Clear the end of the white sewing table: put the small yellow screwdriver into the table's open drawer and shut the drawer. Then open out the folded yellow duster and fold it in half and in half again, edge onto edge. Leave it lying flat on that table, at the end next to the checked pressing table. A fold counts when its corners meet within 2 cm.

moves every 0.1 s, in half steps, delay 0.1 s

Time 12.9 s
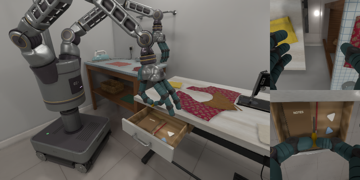C523 R525590400514598488572481433005t500480708i537625731m500514710r463625731e424440434 L549545541500600500426500567139t500586732i537418735m500418735r463418735e447427578

R489542490
R493522496
R493506498
hold
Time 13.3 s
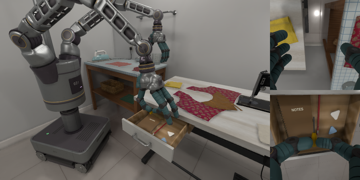C523 R523598398514598487572481433005t500480708i537625731m500514710r463625731e426443433 L549545541500600500426500567139t500586732i537418735m500418735r463418735e447427578

hold
hold
hold
R500498500
R500498502
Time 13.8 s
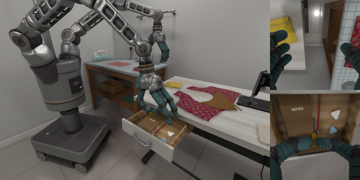C523 R523598398514598487572481433005t500480708i537625731m500514710r463625731e426443433 L549545541500600500426500567139t500586732i537418735m500418735r463418735e447427578

hold
R498496500
hold
hold
R500514498500500498500
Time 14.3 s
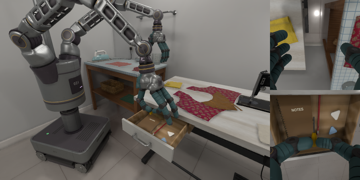C523 R523598398514598487572481433005t500480708i537625731m500514710r463625731e426443433 L549545541500600500426500567139t500586732i537418735m500418735r463418735e447427578

R501532496497500497500
R500552494497500497500
R503558495497500497500
R501562496497500497500
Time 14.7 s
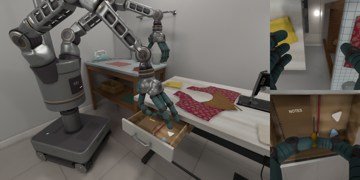C523 R524608397515598486572479434005t500480708i537625731m500514710r463625731e429449433 L549545541500600500426500567139t500586732i537418735m500418735r463418735e447427578

R500562498
R498550500
R498536500
R500516500
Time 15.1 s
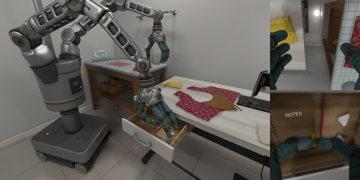C523 R525619396516598485572478434005t500480708i537625731m500514710r463625731e432457434 L549545541500600500426500567139t500586732i537418735m500418735r463418735e447427578

hold
hold
hold
R498500499
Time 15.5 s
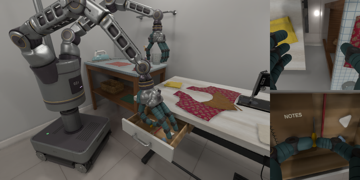C523 R525620396516597485572478434005t500480708i537625731m500514710r463625731e432457434 L549545541500600500426500567139t500586732i537418735m500418735r463418735e447427578

R498504499
R496506501
R498506500
R498506500
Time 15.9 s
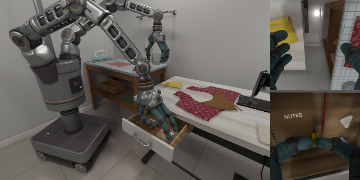C523 R525622397516597485572478434005t500480708i537625731m500514710r463625731e433459434 L549545541500600500426500567139t500586732i537418735m500418735r463418735e447427578

R498506499
R498508500
R498506500
R498496500
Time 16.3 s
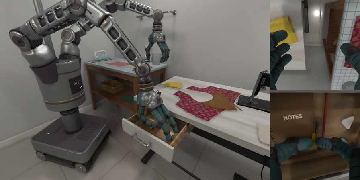C523 R525624397516597485572478434005t500480708i537625731m500514710r463625731e433460434 L549545541500600500426500567139t500586732i537418735m500418735r463418735e447427578

hold
R498494499
hold
hold
hold
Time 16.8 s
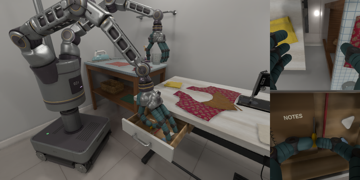C523 R525623396516597485572478434005t500480708i537625731m500514710r463625731e433460434 L549545541500600500426500567139t500586732i537418735m500418735r463418735e447427578

Ri500499501m500495498r500499501
Rt500501499m500498499
Rt500499500i500500499m500501500r500500499
Rt500498500i500500499r500500499
Rt500498500m500502500
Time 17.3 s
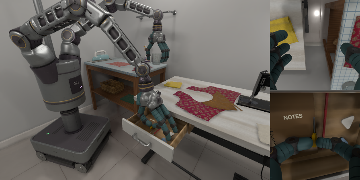C523 R525623396516597485572478434006t500480708i537624732m500514710r463624732e433460434 L549545541500600500426500567139t500586732i537418735m500418735r463418735e447427578

Rt500495500i500514494m500507500r500514494
Rt500495500i500520490m500508500r500520490
Ri500526485r500526485
Ri500521486r500521486
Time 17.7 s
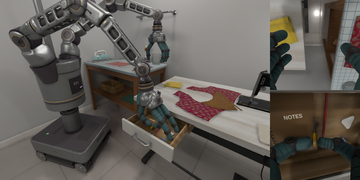C523 R525623396516597485572478434017t500475708i537640724m500521710r463640724e433460434 L549545541500600500426500567139t500586732i537418735m500418735r463418735e447427578

Ri500508495r500508495
R503492495i500510492r500510492
R505480495i500513490r500513490
R503462495i500516488r500515488
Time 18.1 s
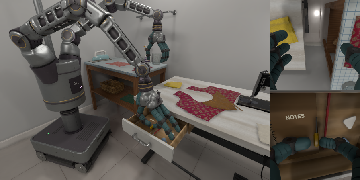C523 R524623397515598485572479434019t500475708i537647719m500523710r463647719e433459434 L549545541500600500426500567139t500586732i537418735m500418735r463418735e447427578

R504444493i500519485r500518485
R503430487i500519485r500522481
R487424489i500507494r500507494
R477414481502500500500i500499501r500499501
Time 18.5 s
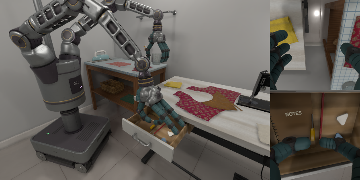C523 R523611396517597485572477434020t500474708i537668703m500523710r463669701e429450434 L549545541500600500426500567139t500586732i537418735m500418735r463418735e447427578

R458422465508504500500r500495505
R436448450517506502500i500497502
R413476436524508504500 L497496497
R403492430528510503500
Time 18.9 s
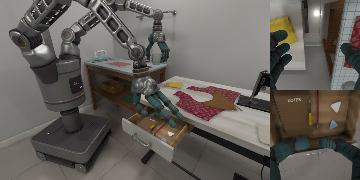C523 R514600389517598490570481431020t500474708i537664707m500523710r463665706e419438421 L549545541500600500426500567139t500586732i537418735m500418735r463418735e447427578

R399498427532512502500
R399502429531512500500 L498496500
R412516438527510501500
R430536452523508502500
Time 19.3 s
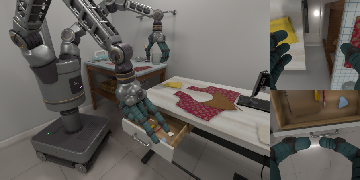C523 R495600376516598507565495424020t500474708i537664706m500523710r463664706e404437398 L549545540500600500426500567139t500586732i537418735m500418735r463418735e447427578

R456566472517504502500 L499498502
R476588486
R492598500504502499500
R498596500 L498496500
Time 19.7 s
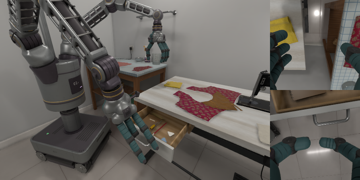C523 R487615371515597517563504422020t500474708i537664706m500523710r463664706e403451388 L549545541500600500426500567139t500586732i537418735m500418735r463418735e447427578

R501576504
R501552504
R501522504
hold
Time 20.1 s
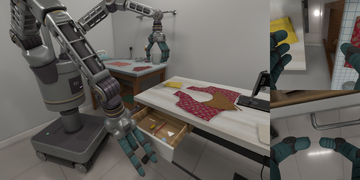C523 R487630371515597518562504422020t500474708i537664706m500523710r463664706e406460386 L549545540500600500426500567139t500586732i537418735m500418735r463418735e447427578

L498498500
hold
hold
L498496500
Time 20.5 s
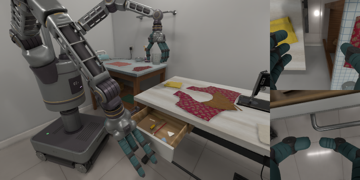C523 R487630371516597517562503422020t500474708i537664706m500523710r463664706e406460386 L549545540500600500426500567139t500586732i537418735m500418735r463418735e447427578

R503496505
R512496515
R521496526
R526496530
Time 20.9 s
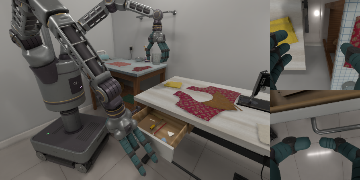C523 R490630374516597517562504422020t500474708i537664706m500523710r463664706e408460388 L549545540500600500426500567139t500586732i537418735m500418735r463418735e447427578

R528496530 L499496502
R529496534
R535496540
R549496555
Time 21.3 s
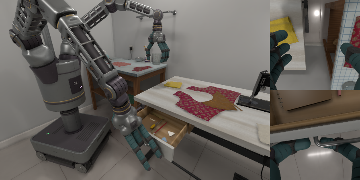C523 R496630380516597517561504421020t500474708i537664706m500523710r463664706e412461392 L549545540500600500426500567139t500586732i537418735m500418735r463418735e447427578

R559494567
R565494574 L499498502
R565496574
R566494574
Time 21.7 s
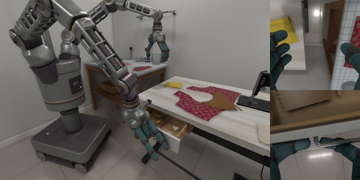C523 R508630393516597517561504421020t500474708i537664706m500523710r463664706e419464401 L549545540500600500426500567139t500586732i537418735m500418735r463418735e447427578

R564494572
R566494572
R566494572m500499500
R564494572
